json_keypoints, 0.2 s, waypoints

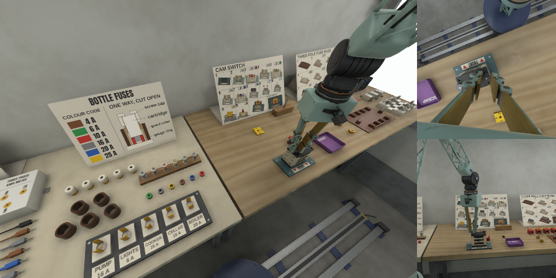R 569 36 126, 0 0 -100, -30 95 0, 23. Base. Camera 55 238 602, 65 24 -72, 35 -94 0
{"arm": {"points": [569.2, 36.2, 245.5, 575.7, 15.4, 125.6, 562.9, 56.6, 125.5]}, "base": [0.0, 0.0, 0.000]}

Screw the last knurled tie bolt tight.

{"arm": {"points": [569.4, 36.1, 245.7, 579.0, 8.1, 125.7, 560.0, 63.5, 125.6]}}
